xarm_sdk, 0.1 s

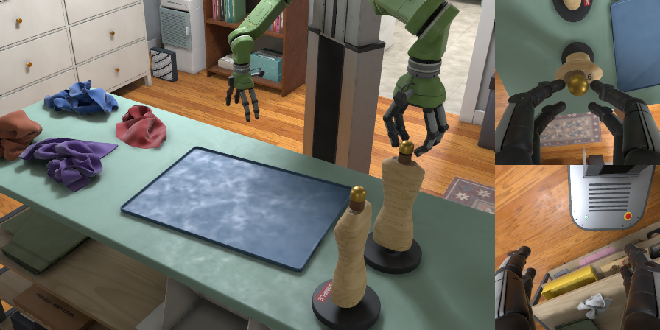R 179 -182 724, 0 0 -100, 0 100 0, 126, tips 18 -74 147, 18 74 147, -18 74 147, -18 -74 147. L 306 741 1064, 0 0 -100, 27 -96 0, 34, tips 18 25 147, 18 -25 147, -18 -25 147, -18 25 147. Base. Camera 1092 1442 1627, -42 -74 -52, -86 50 -1
right.set_servo_cartesian([178.9, -182.3, 723.8, -179.9, -0.1, 180.0])
right.set_gripper_position(850)
right.move_thumb(18.4, -73.9, 146.7)
right.move_index(18.4, 73.7, 146.7)
right.move_middle(-18.4, 73.7, 146.7)
right.move_ring(-18.4, -73.7, 146.7)
left.set_servo_cartesian([305.8, 741.0, 1064.1, -179.9, -0.1, 15.9])
left.set_gripper_position(232)
left.move_thumb(18.5, 25.2, 147.0)
left.move_index(18.4, -25.2, 146.9)
left.move_middle(-18.4, -24.6, 146.6)
left.move_ring(-18.4, 24.5, 146.6)
base.move(0.0, 0.0, 0.0)

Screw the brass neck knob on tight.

right.set_servo_cartesian([179.0, -182.2, 723.9, -180.0, -0.1, 180.0])
right.move_thumb(18.4, -73.8, 146.7)
right.move_ring(-18.4, -73.6, 146.7)
left.set_servo_cartesian([310.7, 732.6, 1064.1, -180.4, 0.2, 44.4])
left.set_gripper_position(233)
left.move_thumb(18.5, 25.1, 147.0)
left.move_index(18.4, -25.5, 146.9)
left.move_middle(-18.4, -24.0, 146.4)
left.move_ring(-18.4, 24.1, 146.7)
base.move(0.0, 0.1, 0.0)
